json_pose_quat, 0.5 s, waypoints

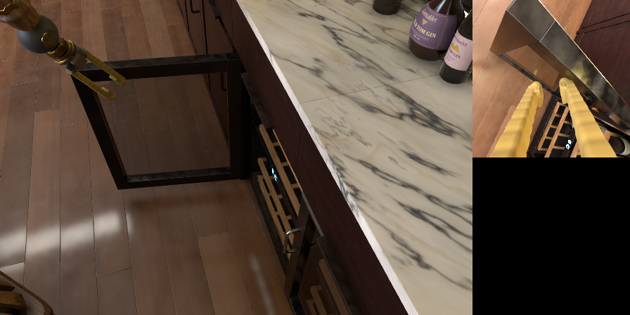R 125 838 688, 6 49 -87, 12 86 49, 34. Camera 976 161 1530, -32 55 -77, 87 49 -1
{"arm": {"position": [0.125, 0.838, 0.688], "rotation": [0.015, 0.065, 0.965, 0.255], "gripper": 0.034}}

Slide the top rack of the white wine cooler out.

{"arm": {"position": [0.198, 0.796, 0.687], "rotation": [0.033, 0.109, 0.950, 0.292], "gripper": 0.040}}
